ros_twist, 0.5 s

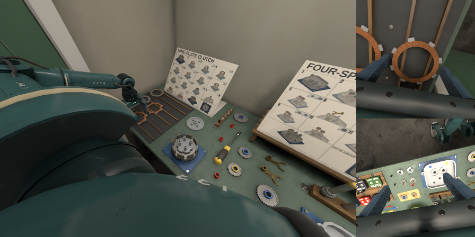R 191 -453 352, 0 0 -100, 0 100 0, 110. L 269 552 28, 0 0 -100, -100 -1 0, 107. Base. Head 44 46. Camera 87 56 501, 50 48 -72, 69 -72 0

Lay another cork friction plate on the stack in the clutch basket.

right_twist: {linear: {x: 0.000, y: 0.000, z: 0.000}, angular: {x: 0.00, y: 0.00, z: 0.00}}
right_gripper: {position: 0.110}
left_twist: {linear: {x: 0.000, y: -0.001, z: -0.005}, angular: {x: 0.00, y: 0.00, z: 0.00}}
left_gripper: {position: 0.091}
cmd_vel: {linear: {x: 0.000, y: 0.000}, angular: {z: 0.000}}
head: {pan: 0.00, tilt: 0.00}
